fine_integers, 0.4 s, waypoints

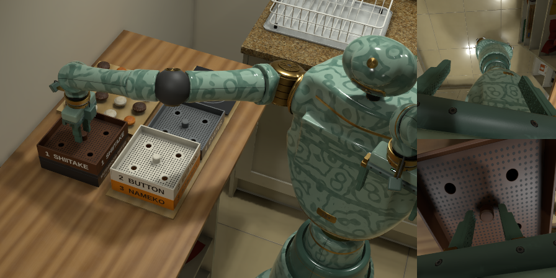R 405 -678 96, 0 0 -100, -95 -31 0, 38. L 309 162 377, 0 0 -100, 0 -100 0, 110. Base. Camera 1183 330 1327, -57 -41 -71, -62 78 5
40499,-67845,9567,25393,-18451,55,3825,30896,16178,37703,31394,45,-38,11000,0,0,0

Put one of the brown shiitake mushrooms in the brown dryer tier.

39118,-69825,12775,25408,-17951,755,5750,30876,16227,37706,31390,44,-33,11000,-3,-7,5
